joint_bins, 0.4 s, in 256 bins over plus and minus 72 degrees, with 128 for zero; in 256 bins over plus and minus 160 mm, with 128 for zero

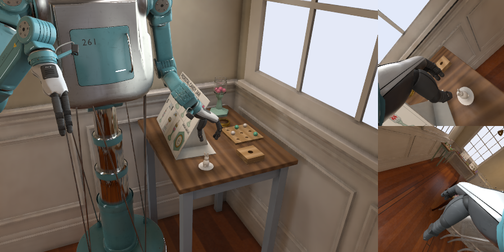R joints 32 26 -26 128 22 -109 38, 433 -189 1212, 0 0 -100, 100 0 0, 96, tips 15 -12 123, 21 106 124, 4 106 125. L joints -20 12 -7 112 -29 -92 91, 254 353 935, 0 1 -100, -15 -99 -1, 46, tips 15 -16 124, 21 -77 125, 4 -77 125. Torso joints 541. Base. Camera 1203 -237 1559, -79 41 -46, 46 89 1

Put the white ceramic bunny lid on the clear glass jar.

128 128 128 128 128 128 128 255 128 128 128 128 128 128 128 128 128 129 127 124 115 126 141 132 121 128 128 128 128 128 128 128 128 128 128 128 128 128
